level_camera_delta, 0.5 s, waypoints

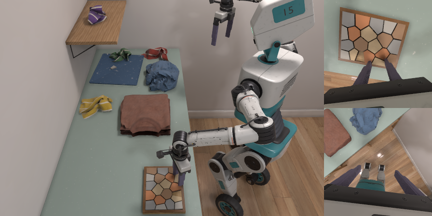R 334 686 1350, 0 100 0, 69 0 72, 128. L 76 1026 667, 0 100 0, -35 0 94, 49. Base. Camera 1060, 0 67 74, 100 0 0

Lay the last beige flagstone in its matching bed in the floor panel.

R500500500 L500497500500500500515
